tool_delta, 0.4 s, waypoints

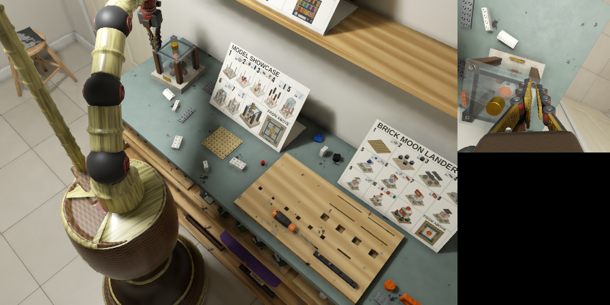R -343 1109 1410, 0 100 0, -96 0 28, 8. Base. Camera 1298, -1 81 59, 100 1 0

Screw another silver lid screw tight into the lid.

R500500501500500500492 B500500500
